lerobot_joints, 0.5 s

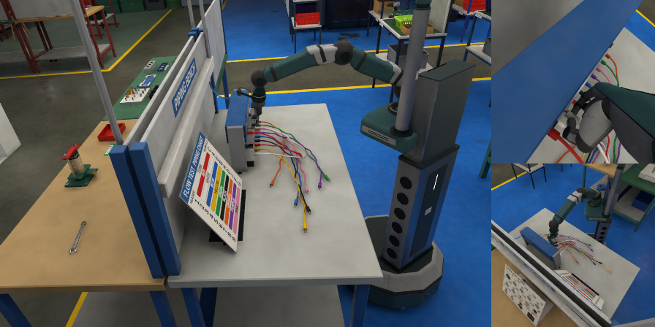R joints -57 52 56 65 96, 402 592 171, -42 45 -79, 65 -45 -61, 1, tips 17 35 106, 19 58 108, 6 46 62. Torso joints 680. Base. Camera -842 1355 964, 72 -41 -55, -54 -84 -9
{"j1.pos": -57.3, "j2.pos": 52.3, "j3.pos": 56.4, "j4.pos": 65.2, "j5.pos": 96.3, "grip.pos": 2, "thumb_x.pos": 17.4, "thumb_y.pos": 35.2, "thumb_z.pos": 105.9, "index_x.pos": 18.9, "index_y.pos": 57.8, "index_z.pos": 108.1, "middle_x.pos": 6.5, "middle_y.pos": 45.5, "middle_z.pos": 62.3, "t1.pos": 679.7, "forward.pos": 0.0, "left.pos": 0.0, "turn_left.pos": 0.0}

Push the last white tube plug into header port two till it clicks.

{"j1.pos": -57.3, "j2.pos": 55.2, "j3.pos": 51.1, "j4.pos": 67.7, "j5.pos": 96.3, "grip.pos": 0, "thumb_x.pos": 19.9, "thumb_y.pos": 49.2, "thumb_z.pos": 98.9, "index_x.pos": 21.2, "index_y.pos": 44.0, "index_z.pos": 99.2, "middle_x.pos": 6.5, "middle_y.pos": 45.5, "middle_z.pos": 62.4, "t1.pos": 679.8, "forward.pos": 0.0, "left.pos": 0.0, "turn_left.pos": 0.0}
